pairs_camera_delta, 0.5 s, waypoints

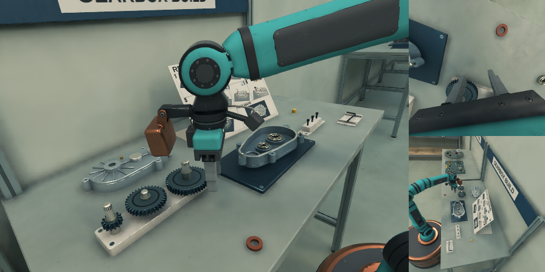R 20 85 499, 8 90 43, -16 44 -88, 50. Camera 382, -8 -90 -42

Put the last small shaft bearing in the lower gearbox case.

position x=-83 y=+63 z=-99 rotation rx=-1.2 ry=-10.8 rz=-5.3
